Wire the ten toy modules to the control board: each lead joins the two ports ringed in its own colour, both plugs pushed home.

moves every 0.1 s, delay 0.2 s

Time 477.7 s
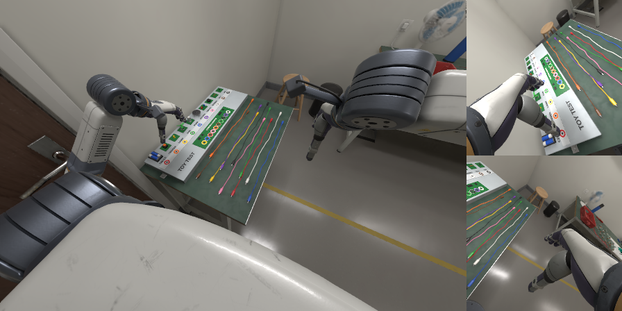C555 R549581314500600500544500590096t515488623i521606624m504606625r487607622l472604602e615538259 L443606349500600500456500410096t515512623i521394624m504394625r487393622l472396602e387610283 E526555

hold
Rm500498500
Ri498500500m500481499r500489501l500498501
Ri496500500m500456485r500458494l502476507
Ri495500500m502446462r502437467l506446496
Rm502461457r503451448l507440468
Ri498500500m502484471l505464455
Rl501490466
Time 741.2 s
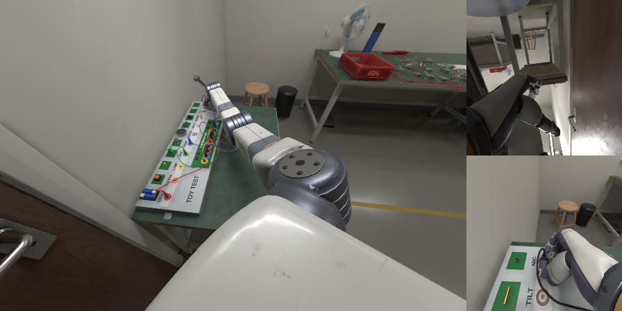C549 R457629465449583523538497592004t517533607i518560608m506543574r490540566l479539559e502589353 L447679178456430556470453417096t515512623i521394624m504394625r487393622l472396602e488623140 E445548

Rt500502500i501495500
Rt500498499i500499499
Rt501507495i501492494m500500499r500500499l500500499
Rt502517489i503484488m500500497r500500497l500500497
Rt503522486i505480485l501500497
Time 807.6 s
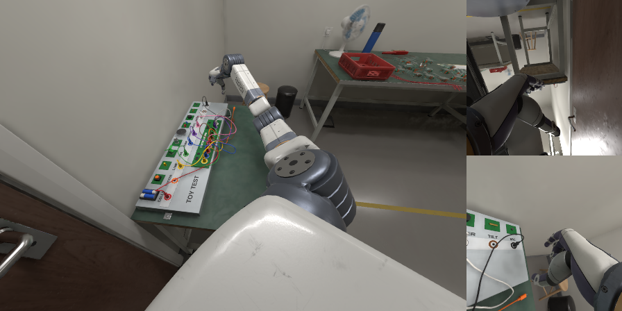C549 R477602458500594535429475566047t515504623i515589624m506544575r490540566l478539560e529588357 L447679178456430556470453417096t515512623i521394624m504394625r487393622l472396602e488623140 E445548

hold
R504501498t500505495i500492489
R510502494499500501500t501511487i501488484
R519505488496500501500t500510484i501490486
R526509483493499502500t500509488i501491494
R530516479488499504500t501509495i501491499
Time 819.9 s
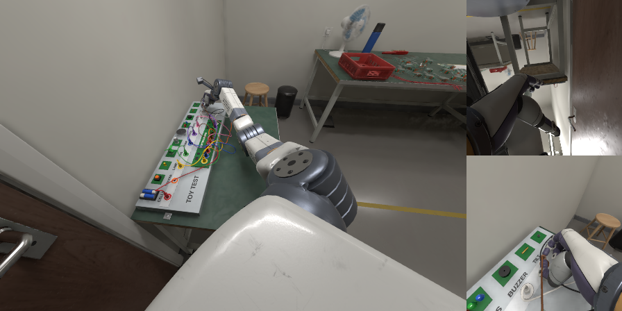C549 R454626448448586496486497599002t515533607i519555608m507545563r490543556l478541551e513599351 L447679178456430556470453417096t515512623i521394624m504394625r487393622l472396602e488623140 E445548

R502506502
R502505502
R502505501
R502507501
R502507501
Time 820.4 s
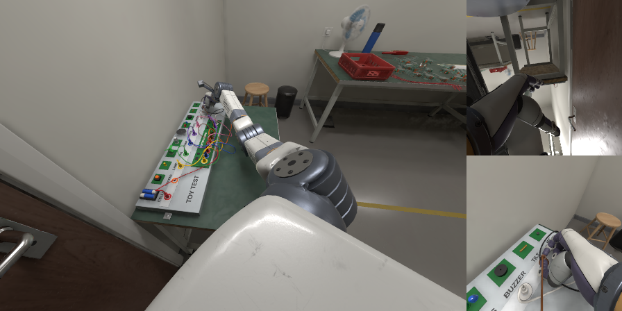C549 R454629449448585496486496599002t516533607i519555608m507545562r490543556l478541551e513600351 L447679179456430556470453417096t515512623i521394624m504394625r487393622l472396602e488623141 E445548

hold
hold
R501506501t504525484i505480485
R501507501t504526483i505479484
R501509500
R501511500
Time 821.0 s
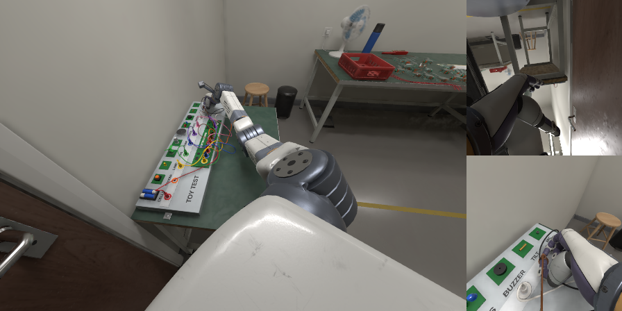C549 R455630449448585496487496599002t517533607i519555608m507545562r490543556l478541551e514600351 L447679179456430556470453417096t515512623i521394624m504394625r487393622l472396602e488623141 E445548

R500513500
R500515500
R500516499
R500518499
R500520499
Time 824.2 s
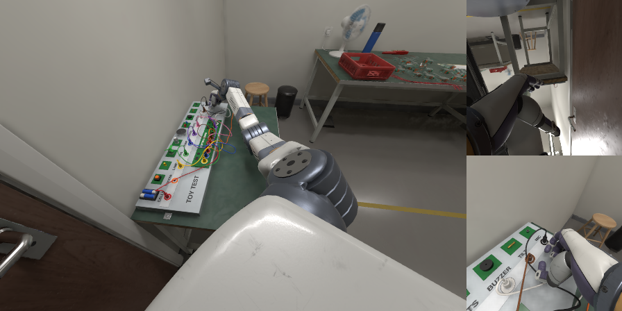C549 R469625451457590496483496598011t518528607i518565608m507543574r490540566l479539559e521595354 L447679178456430556470453417096t515512623i521394624m504394625r487393622l472396602e488623140 E445548

R550497522509486463500
R542506519509487467500
R530514514506491477500
R519517509504495486500
R509514504
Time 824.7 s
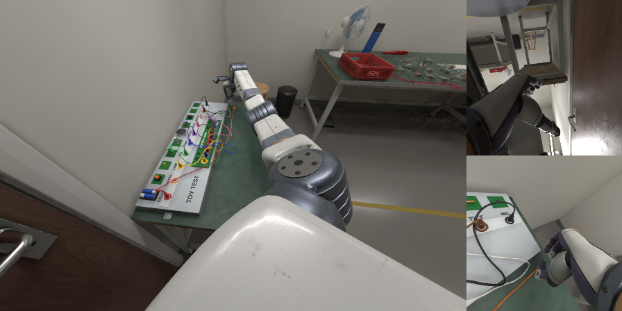C549 R493622461507600505462498592010t518529607i518565608m507543574r490540566l479539559e522582359 L447679178456430556470453417096t515512623i521394624m504394625r487393622l472396602e488623140 E445548

R503509501501499498500
hold
R499502500
hold
hold
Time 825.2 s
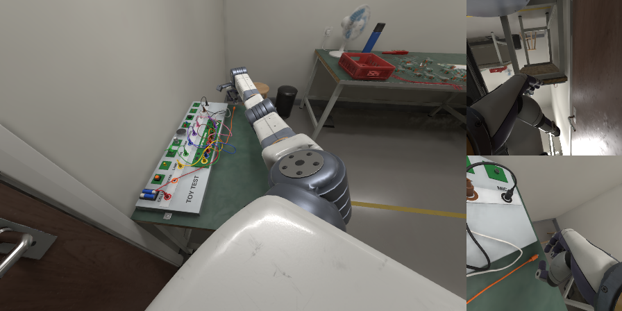C549 R499627463519598509457500590010t518529607i518565608m507543574r490540566l479539559e522582359 L447679178456430556470453417096t515512623i521394624m504394625r487393622l472396602e488623140 E445548

hold
R500507499
R499514498500501501500
R499522498
R499524499
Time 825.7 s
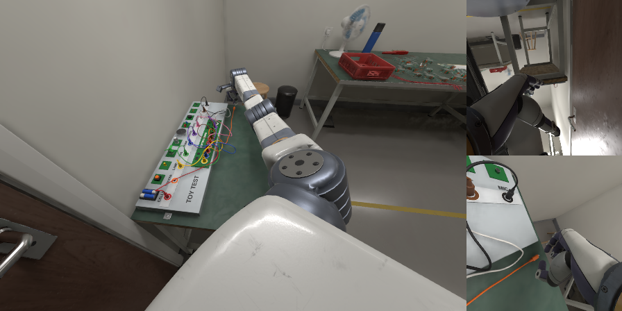C549 R499629463519598509457500590010t518529607i518565608m507543574r490540566l479539559e522583359 L447679178456430556470453417096t515512623i521394624m504394625r487393622l472396602e488623140 E445548

R500522500
R499517500
R499511500
R500508500
R504504500
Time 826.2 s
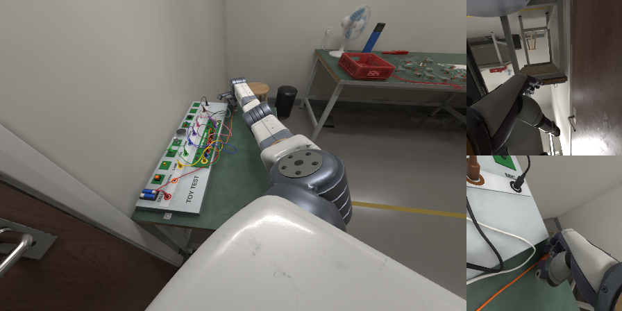C549 R498639463518598509458500591010t518529607i518565608m507543574r490540566l479539559e519584358 L447679178456430556470453417096t515512623i521394624m504394625r487393622l472396602e488623140 E445548

R507501499
R513500498
R516500497
R519501497
R521501496
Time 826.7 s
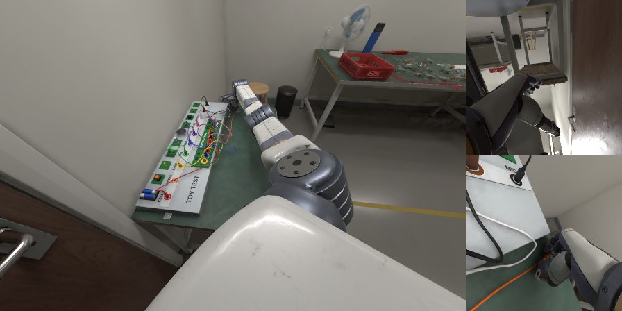C549 R502640462519598509458500591010t518529606i518565608m507543574r490540566l479539559e522586358 L447679178456430556470453417096t515512623i521394624m504394625r487393622l472396602e489623140 E445548

R522501495
R520501495
R514500497
R507499498
R502494499
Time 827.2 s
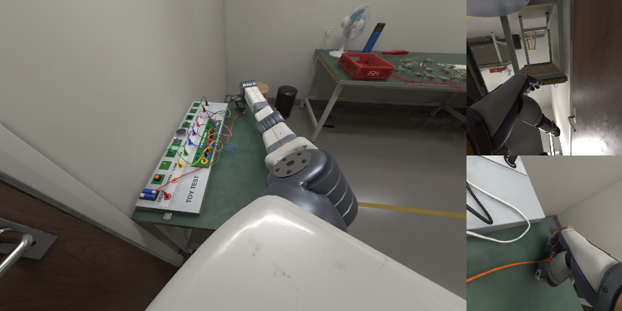C549 R511640460519598509458500591010t518529606i518565608m507543574r490540566l479539559e532591355 L447679178456430556470453417096t515512623i521394624m504394625r487393622l472396602e488623140 E445548

R500489500500498499500
R498482501503490496500
R497478501507480493500
R497479501511470490500
R498483501512465489500
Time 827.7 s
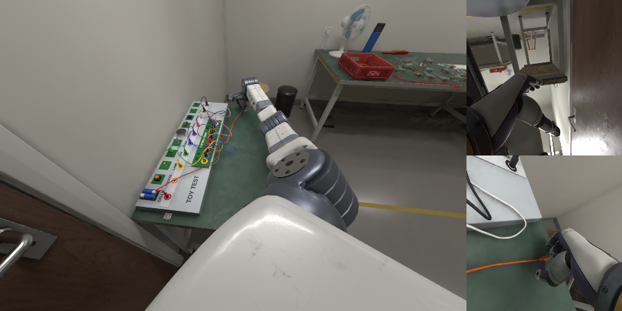C549 R512634460522596515447499585010t518529606i518565608m507543574r490540566l479539559e536591355 L447679178456430556470453417096t515512623i521394624m504394625r487393622l472396602e489623140 E445548

R498488501512465489500
R499491502511469490500
R499495501509475492500
R500498501506481494500
R500500501503490497500
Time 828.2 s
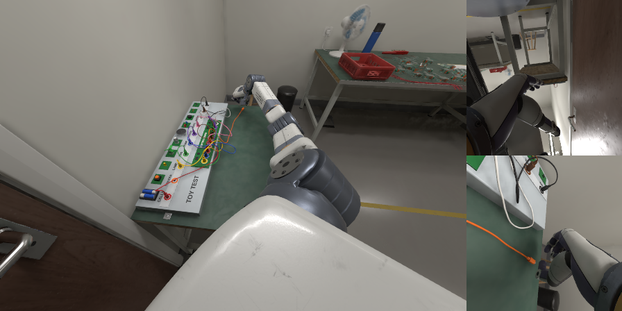C549 R511628462522588542413498549010t518529606i518565608m507543574r490540566l479539559e542591353 L447679178456430556470453417096t515512623i521394624m504394625r487393622l472396602e488623140 E445548

R501502501501496499500
R500502500
hold
hold
hold
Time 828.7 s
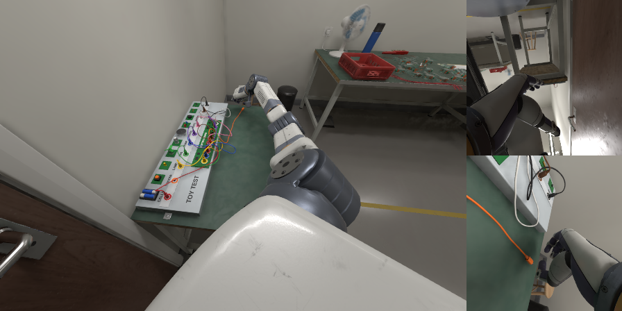C549 R511628462520585549407500538010t518529606i518565608m507543574r490540566l479539559e543591353 L447679178456430556470453417096t515512623i521394624m504394625r487393622l472396602e488623140 E445548

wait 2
R500499501
R501499502501501500500e506493503
R502500503e509488503
R505501503500502500500e509488503
R504501502e505492502
R502501501500501500500
hold
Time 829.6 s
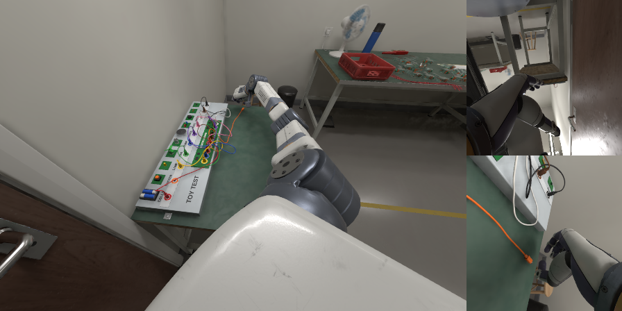C549 R512628463521585549408500539010t518529606i518565608m507543574r490540566l479539559e545587354 L447679178456430556470453417096t515512623i521394624m504394625r487393622l472396602e488623140 E445548

hold
R500501500
R500505500503500499500
R501509501508501499500
R502514502518501497500
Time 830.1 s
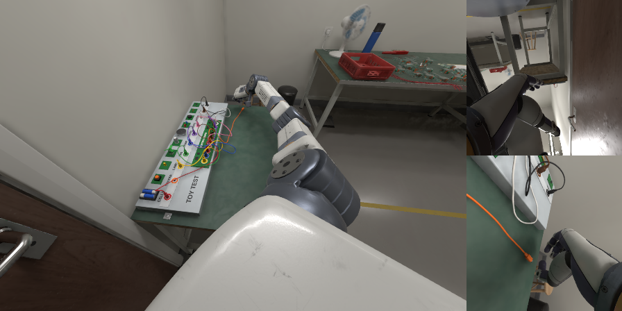C549 R512628464521584550408500540010t518529606i518565608m507543574r490540566l479539559e546587354 L447679178456430556470453417096t515512623i521394624m504394625r487393622l472396602e489623140 E445548

R502517502525501496500
R500524501524501496500
R500526500516500498500
R500521500508500499500
R500511500
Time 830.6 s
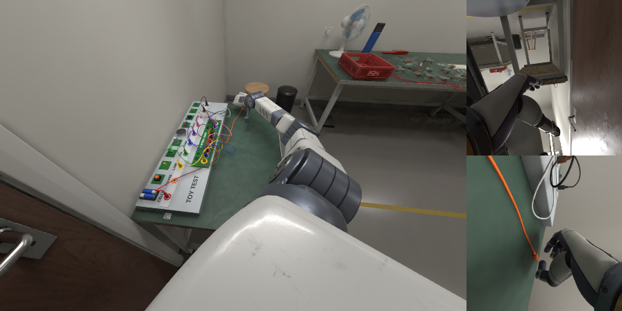C549 R513637465526564573409492540010t518529606i518565608m507543574r490540566l479539559e554596347 L447679178456430556470453417096t515512623i521394624m504394625r487393622l472396602e488623140 E445548

R500503500
hold
hold
Rt501504500i501495500
hold
Ri501495500
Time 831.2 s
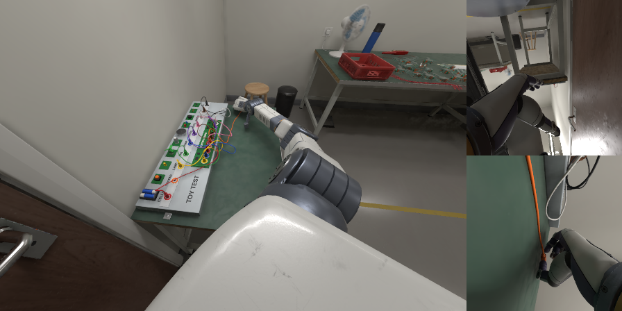C549 R513639465527561574409492540009t517530606i518564608m507543574r490540566l479539559e553597347 L447679178456430556470453417096t515512623i521394624m504394625r487393622l472396602e489623140 E445548

R500502501t501503500i500495500
Ri500495500
Rt501498500i500495500
Rt501500500i500499499
R500502500t502504498i501496497m500500498r500500498l500501498
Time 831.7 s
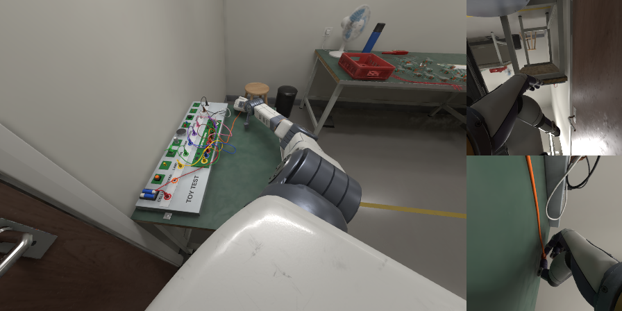C549 R513639465527561574409491540002t517533606i518556608m507543574r490540566l479539559e553597347 L447679178456430556470453417096t515512623i521394624m504394625r487393622l472396602e489623140 E445548

Rt502509496i502494495m500500497r500500497l501500497
Ri502493496m500500497r500500497l501500497
Rt501509496i501491495m500500497r500500497l501501497
Rm500500497r500500497l501500498
Rm500500497r500500497l500500498
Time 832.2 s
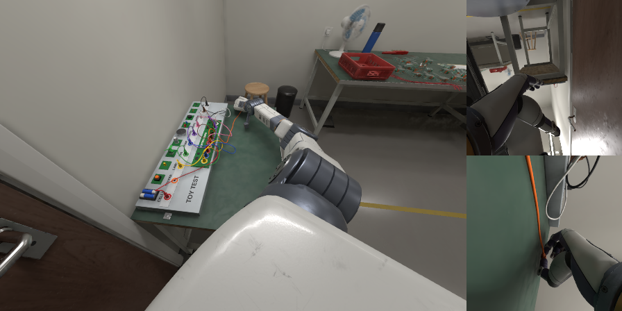C549 R513639465527561574409491540001t517535606i519557607m507544570r490540562l479539556e553597347 L447679178456430556470453417096t515512623i521394624m504394625r487393622l472396602e489623140 E445548

Rt502508496m500500497r500500497l500500498
hold
Rm500500497r500501497l500501498
R500498500e499497500 L500496500e499496500
R500492500e499491500 L500490500e499490500
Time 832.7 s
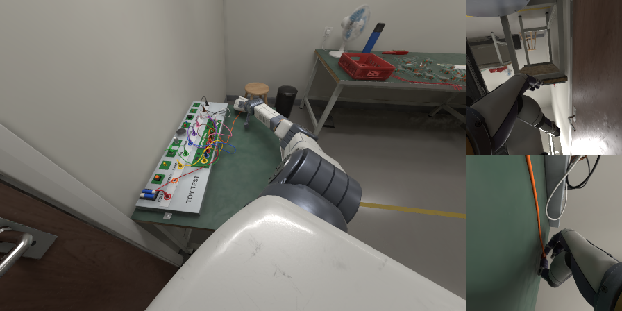C549 R513639465527561574409491540001t517535606i518557608m507544566r490541558l479540553e553597347 L447679178456430556470453417096t515512623i521394624m504394625r487393622l472396602e489623140 E445548

R500483500t502507497i502492496m500501498r499501499l500501499e500483500 L500483500e499483500
R500476500t501504498i501495498e501477500 L500477500e502477499
R500470500t500503498r499502499e502474500 L500471500e505472497
R500472500e501475500 L500473500e504473498
R500475500r500501500e501476500 L500475500e501476500
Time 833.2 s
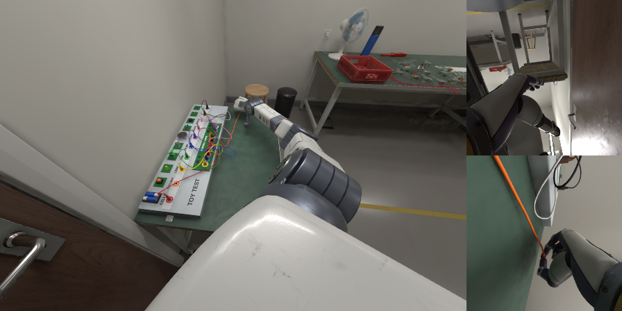C549 R513639465527561574409492540001t518534606i519556608m507545563r490542556l478541551e553599347 L447678178456430556470453417096t515512623i521394624m504394625r487393622l472396602e489624140 E445548

R500477500e500477500 L500477500e500477500
R500478500e500477500 L500478500e499478500
R500478500e500478500 L500478500e499478500
R500477500e500477500 L500477500e500477500
R500477500e500477500 L500477500e500477500
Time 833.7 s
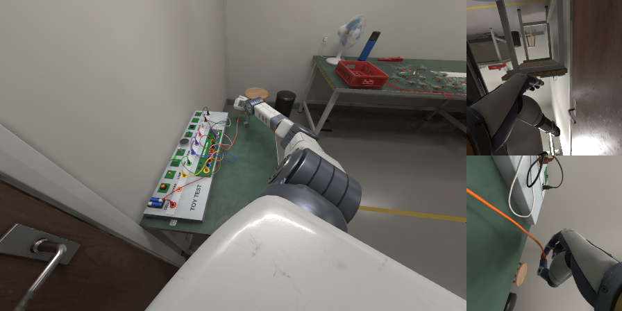C549 R513638465527562574409492540001t517534606i519556608m507545563r490543556l478541551e554597347 L447677178456430556470453417096t515512623i521394624m504394625r487393622l472396602e490622139 E445548

R500478500e500477500 L500478500e500478501
R500479500e500478500 L500479500e499478501
R500478500e500478500 L500478500e499478500
R500480500e499479500 L500480500e497480501
R500486500e498482500 L500486500e494485504
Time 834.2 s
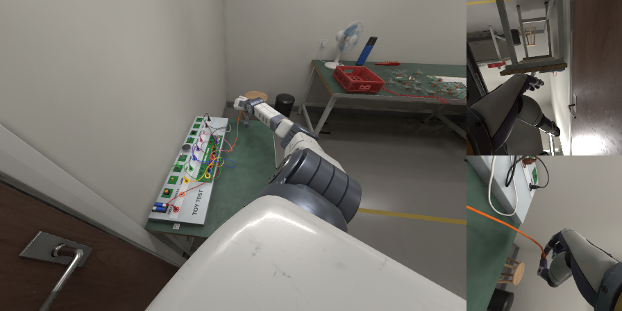C549 R513638465527562574409492540001t517534606i519556608m507545563r490543556l478541551e554597347 L447677178456430556470453417096t515512623i521394624m504394625r487393622l472396602e490622139 E445548

hold
hold
hold
hold
hold
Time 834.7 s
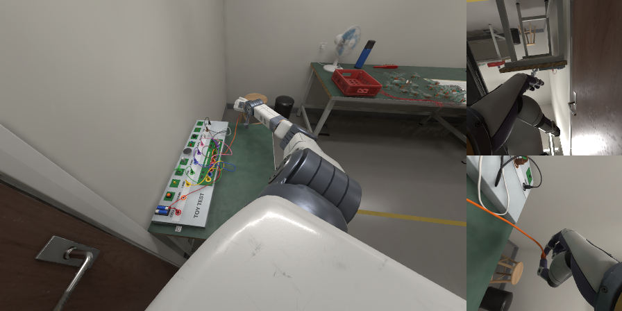C549 R513640465527562574409492540001t517534606i519556608m507545563r490543556l478541551e553598347 L447679178456430556470453417096t515512623i521394624m504394625r487393622l472396602e488623140 E445548

hold
R502501497
R505502491
R512505476499500501500
R517507461
R520508446496501503500e546517460
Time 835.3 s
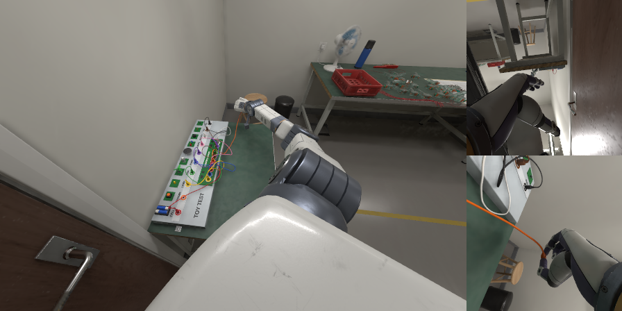C549 R514641463527562574409492540001t517534606i519556608m507545563r490543556l478541551e558599344 L447679178456430556470453417096t515512623i521394624m504394625r487393622l472396602e489623140 E445548

R520507439493502505500t500505498i501494497e543519454
R518506434490503507500t500506497i501493496
R514505433488504509500i501492496
R508504433485504510500t501508496i502491495
R503504432483505512500
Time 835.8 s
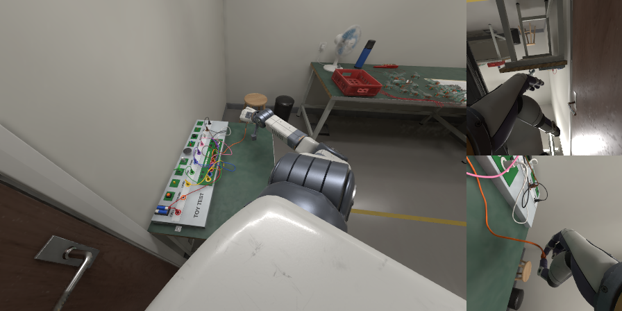C549 R522644435523570567411489543001t517534606i518556608m507545563r490543556l478541551e578606322 L447679178456430556470453417096t515512623i521394624m504394625r487393622l472396602e488623140 E445548

R498503433481505513500
R494502433479505514500
R489500434478505515500i501491494
R484500434477506516500
R478500436477506516500
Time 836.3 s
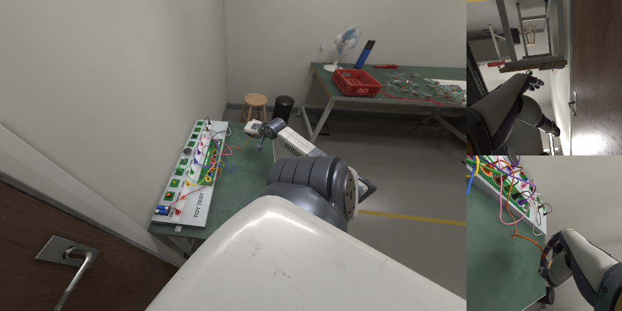C549 R522646402511590542417485554001t517534606i519556608m507545563r490543556l478541551e586610303 L447679178456430556470453417096t515512623i521394624m504394625r487393622l472396602e488623140 E445548

R473499438477506516500
R468499441478505516500
R464499443478505516500
R459499446479505515500
R455499450479505514500
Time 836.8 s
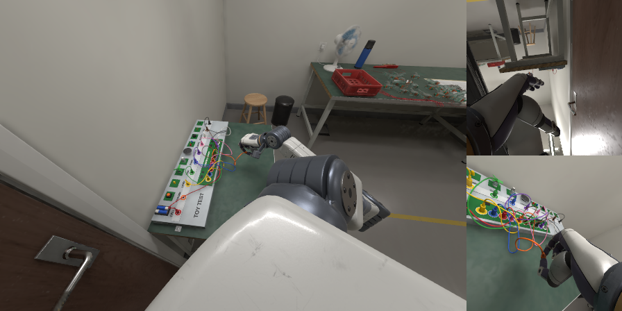C549 R510646371488599509427486567001t517534606i518556608m507545563r490543556l478541551e586615290 L447679178456430556470453417096t515512623i521394624m504394625r487393622l472396602e488623140 E445548

R450500455481505513500t501507496i502492495r500500499
R447501459483504512500t501508496i502491495
R443503464486503510500t501507496i502492495e466527495
R441506468488503508500t500508496i501491495e460528496
R439510473491502507500t500507496i501492495e455528497
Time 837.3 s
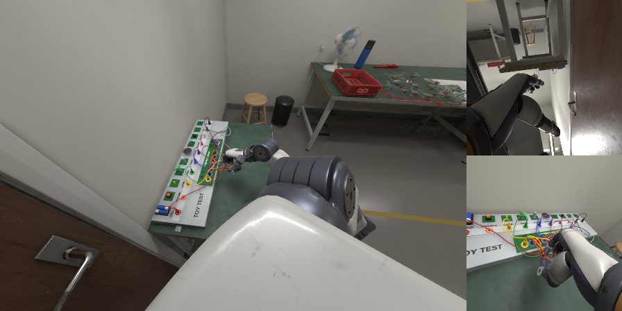C549 R488645350468593482435492576001t517534606i519556608m507545563r490543556l478541551e578623286 L447679178456430556470453417096t515512623i521394624m504394625r487393622l472396602e488623140 E445548

R438514477493502505500t500504498i501495497e453526497
R441518482e453522497
R448520487i501494497e457517496
R460520490t501505497i501493496e468511496
R472517493500500501500t502508496i501491495e483506501
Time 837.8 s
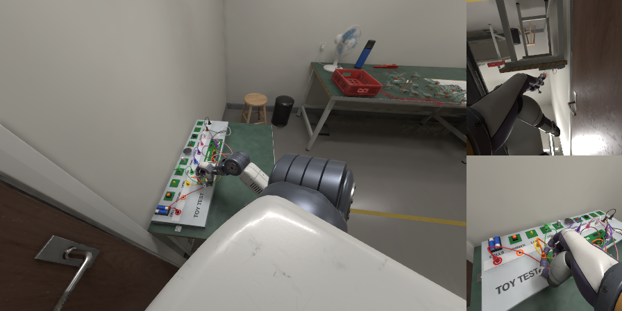C549 R456651336458586471439497579001t517534606i519556608m507545563r490543556l478541551e553637284 L447679178456430556470453417096t515512623i521394624m504394625r487393622l472396602e488623140 E445548

R484511496t502509496e493502503
R493506499t501506498i501493497
R498503500t501504498i501494497
Rt501505498
Rr500500501
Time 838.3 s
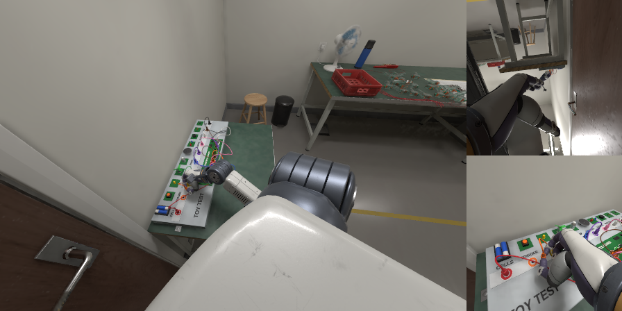C549 R446657334458586471439497579001t517534607i518556609m507545563r490543556l478541551e548639284 L447679178456430556470453417096t515512623i521394624m504394625r487393622l472396602e488623140 E445548

hold
hold
R494500497
R488501494500500499500e494501506
R482503491e494500510
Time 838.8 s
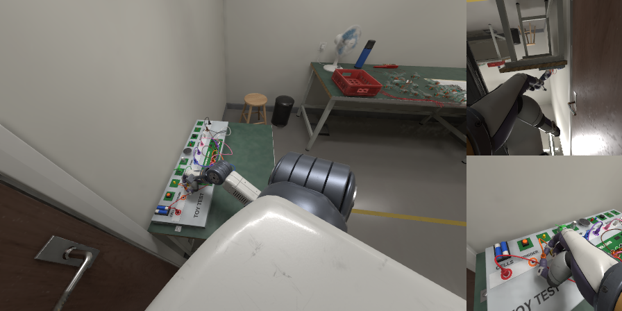C549 R445658334457586471439497579001t517534607i519556608m507545563r490543557l478541551e547639284 L447679178456430556470453417096t515512623i521394624m504394625r487393622l472396602e488623140 E445548

R481506491e492501508
R483509491
R487510493
R493509495e497501499
R497508497e503499504
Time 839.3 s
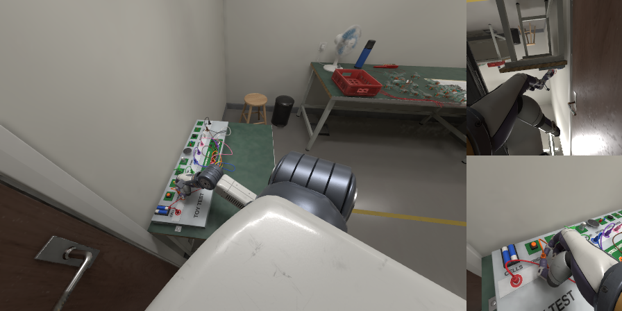C549 R437661330458586471439497579001t517534607i519556608m507545563r490543557l478541551e543640286 L447679178456430556470453417096t515512623i521394624m504394625r487393622l472396602e488623140 E445548

Re507497508
R501502499
R503501497e507497504
R505501494
R507500493
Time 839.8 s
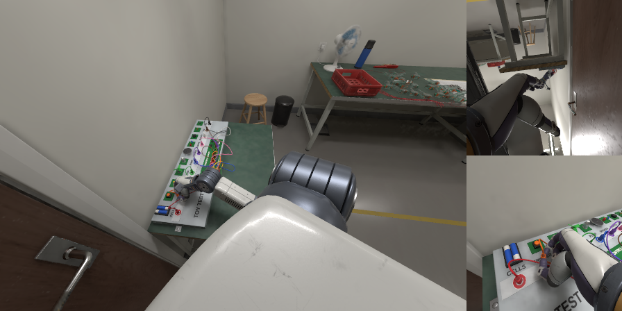C549 R437663328458586471439497579001t517534607i519556608m507545563r490543557l478541551e545639288 L447679178456430556470453417096t515512623i521394624m504394625r487393622l472396602e488623140 E445548

R508499491
R509500490
R509500490
R507500492
R506499493
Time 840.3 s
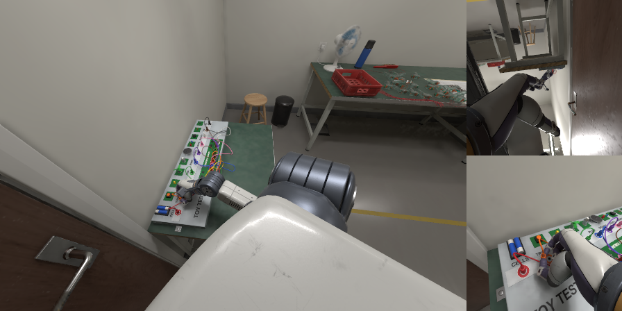C549 R440663325458586471439497579001t517534607i519556608m507545563r490543557l478541551e549639285 L447679178456430556470453417096t515512623i521394624m504394625r487393622l472396602e488623140 E445548

R503498496
R501497499
R498494505
R496492509
R495493513
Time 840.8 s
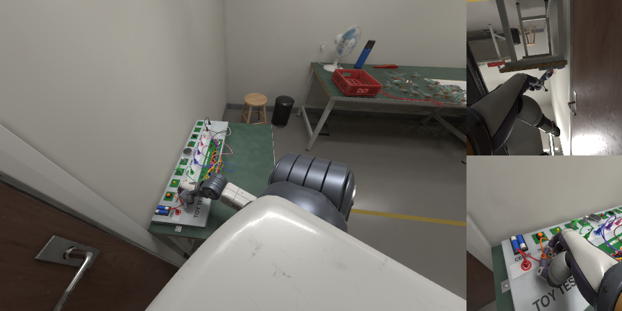C549 R442662322458586471439497579001t517534607i519556608m507545563r490543557l478541551e551638283 L447679178456430556470453417096t515512623i521394624m504394625r487393622l472396602e488623140 E445548

R495495514
R496497513
R497499510
hold
R500500502
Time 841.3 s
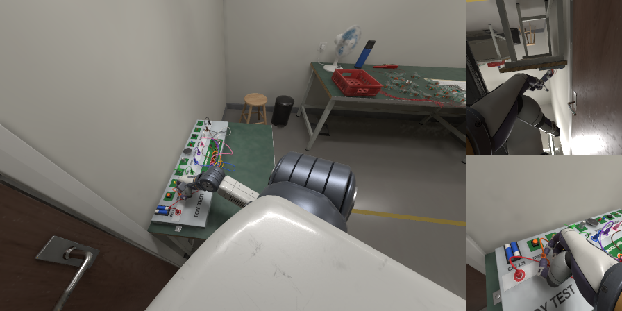C549 R440660329458586471439497579001t517534607i519556608m507545563r490543557l478541551e548638289 L447679178456430556470453417096t515512623i521394624m504394625r487393622l472396602e488623140 E445548

hold
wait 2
R496503498
R492506496499500501500
R491508495
R493508496
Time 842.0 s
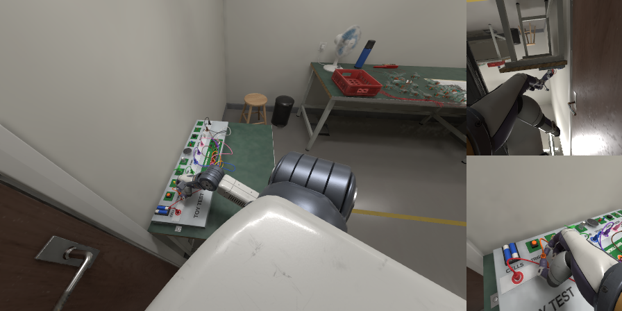C549 R439660329458586471439497579001t517534607i519556608m507545563r490543557l478541551e548638289 L447679178456430556470453417096t515512623i521394624m504394625r487393622l472396602e488623140 E445548

R496507497
R499505498
R503502497
R507501495
R510500492
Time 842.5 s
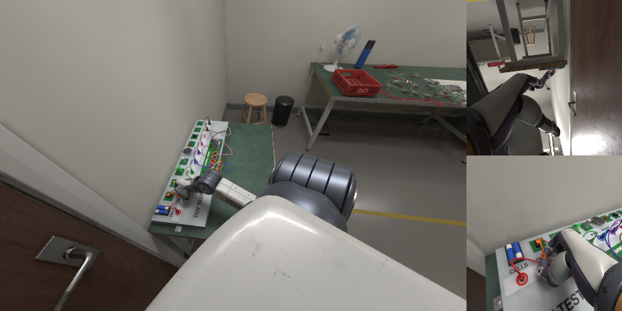C549 R437663327457585470439497579001t517534607i519556608m507545563r490543557l478541551e546639287 L447679178456430556470453417096t515512623i521394624m504394625r487393622l472396602e488623140 E445548

R511500491
R512500490
R512500490
R513500490
R512500490
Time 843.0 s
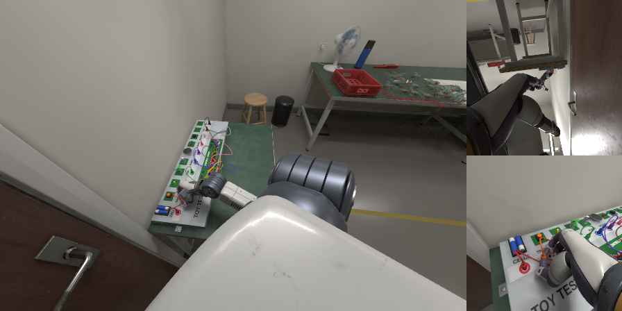C549 R442663323457585470439497579001t517534607i519556608m507545563r490543557l478541551e552638283 L447679178456430556470453417096t515512623i521394624m504394625r487393622l472396602e488623140 E445548

R509500492
R505499495
R501498499
R497496503
R493493509
